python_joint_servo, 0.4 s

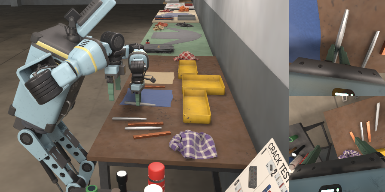R joints 141 68 -85 116 -68 111 -128, 393 -343 269, 0 0 -100, 0 100 0, 110. L joints 111 28 -91 113 84 -89 78, 425 76 47, 1 0 -100, -13 -99 0, 16. Torso joints 413. Base. Camera 661 -1459 701, -12 92 -37, 99 13 -1
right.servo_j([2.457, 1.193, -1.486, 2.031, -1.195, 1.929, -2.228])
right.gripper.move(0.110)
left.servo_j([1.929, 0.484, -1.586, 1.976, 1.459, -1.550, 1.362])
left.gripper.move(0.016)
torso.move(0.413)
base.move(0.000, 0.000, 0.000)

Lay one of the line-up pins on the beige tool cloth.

right.servo_j([2.457, 1.194, -1.486, 2.031, -1.194, 1.929, -2.228])
left.servo_j([1.976, 0.713, -1.549, 2.103, 1.529, -1.579, 1.479])
left.gripper.move(0.000)
